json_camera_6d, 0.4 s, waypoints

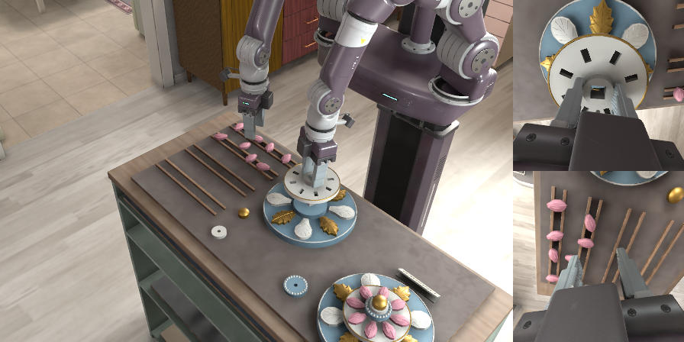R -5 -113 1342, 1 74 67, -39 62 -68, 49. L 136 12 1241, -5 77 64, -40 -60 69, 40. Base. Camera 1834, 0 -75 -66
{"right": {"position": [-0.005, -0.113, 1.342], "rotation": [0.921, 0.255, -0.294, -0.389, 0.617, -0.684], "gripper": 0.049}, "left": {"position": [0.136, 0.012, 1.241], "rotation": [-0.915, 0.220, -0.338, -0.400, -0.603, 0.690], "gripper": 0.040}, "base": [0.000, 0.000, 0.000]}

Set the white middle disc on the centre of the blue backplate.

{"right": {"position": [-0.006, -0.114, 1.342], "rotation": [0.921, 0.255, -0.294, -0.389, 0.617, -0.684], "gripper": 0.049}, "left": {"position": [0.138, 0.040, 1.266], "rotation": [-0.921, 0.214, -0.326, -0.387, -0.608, 0.693], "gripper": 0.037}, "base": [0.000, 0.000, 0.000]}
